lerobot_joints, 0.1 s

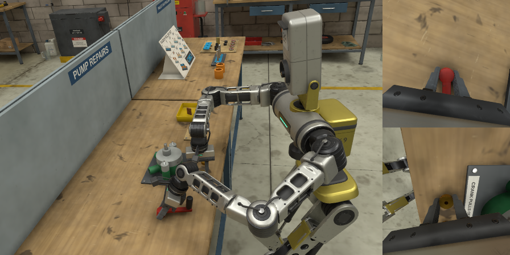R joints 85 25 -87 99 -95 91 -11, 424 -56 866, 0 0 -100, 100 -8 0, 31. L joints 70 31 -70 88 -131 76 44, 598 135 866, 52 -5 -85, -15 -99 -3, 31. Torso joints 342. Base. Camera 517 1006 1725, -5 -86 -51, -99 11 -8
{"right_j1.pos": 84.6, "right_j2.pos": 24.7, "right_j3.pos": -87.3, "right_j4.pos": 99.2, "right_j5.pos": -94.6, "right_j6.pos": 91.2, "right_j7.pos": -11.2, "right_grip.pos": 28, "left_j1.pos": 69.6, "left_j2.pos": 31.4, "left_j3.pos": -70.1, "left_j4.pos": 88.0, "left_j5.pos": -130.9, "left_j6.pos": 75.9, "left_j7.pos": 44.2, "left_grip.pos": 28, "t1.pos": 342.4, "forward.pos": 0.0, "left.pos": 0.0, "turn_left.pos": 0.0}

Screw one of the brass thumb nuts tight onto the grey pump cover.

{"right_j1.pos": 85.3, "right_j2.pos": 24.7, "right_j3.pos": -86.9, "right_j4.pos": 99.3, "right_j5.pos": -93.9, "right_j6.pos": 91.9, "right_j7.pos": -12.1, "right_grip.pos": 0, "left_j1.pos": 69.6, "left_j2.pos": 31.4, "left_j3.pos": -70.1, "left_j4.pos": 88.0, "left_j5.pos": -130.8, "left_j6.pos": 76.0, "left_j7.pos": 44.2, "left_grip.pos": 19, "t1.pos": 342.5, "forward.pos": 0.1, "left.pos": 0.0, "turn_left.pos": 0.0}
